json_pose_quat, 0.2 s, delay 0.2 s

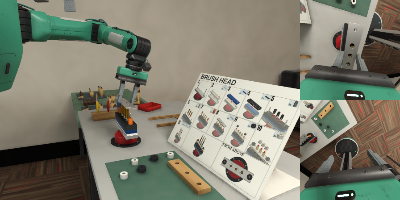R 396 -152 453, 0 0 -100, 0 -100 0, 110. L 449 288 165, -25 -11 -96, -89 -37 27, 40. Base. Camera 574 -591 381, -4 97 -24, 100 4 -1
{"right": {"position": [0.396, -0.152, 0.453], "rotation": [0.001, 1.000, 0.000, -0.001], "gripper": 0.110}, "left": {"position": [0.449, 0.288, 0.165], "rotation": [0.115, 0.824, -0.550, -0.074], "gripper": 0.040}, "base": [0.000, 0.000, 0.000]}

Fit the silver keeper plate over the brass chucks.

{"left": {"position": [0.445, 0.286, 0.164], "rotation": [0.111, 0.825, -0.550, -0.072], "gripper": 0.030}}
